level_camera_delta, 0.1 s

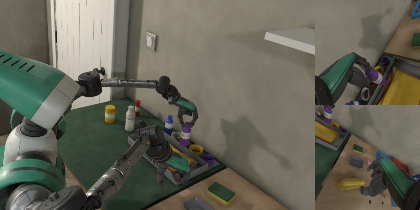R 113 630 746, 0 100 0, 91 0 42, 38, tips 15 10 124, 15 83 125, 6 43 75, -10 40 66, -21 39 59. L 209 676 1202, 14 99 2, -98 14 -13, 18, tips 14 -28 125, 24 -61 126, 6 -60 125, -10 -42 56, -22 -42 51. Base. Camera 850, 5 44 90, 99 -11 0

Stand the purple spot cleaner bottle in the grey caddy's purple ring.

R500500500500500500499t500501500m500500500r500500500l500500500 L541500461500510500486t503482495i498511496m500506497r500500500l500500500 B500500500
